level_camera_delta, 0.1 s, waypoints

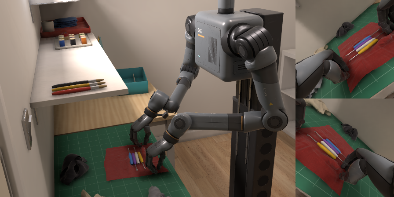R -73 774 1353, 2 100 2, -95 2 -30, 15, tips 17 31 124, 25 62 125, 6 62 125, -14 62 121. L -10 774 1152, -1 100 1, 98 0 21, 2, tips 17 -38 124, 24 -56 124, 6 -56 124, -13 -56 121. Base. Camera 1581, -2 38 93, 100 6 0

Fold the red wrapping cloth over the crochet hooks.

R500496500500500500505t500497500i500504500m500504500r500504500 L500496500500501500506t500505500i500497500m500497500r499495500 B500500500
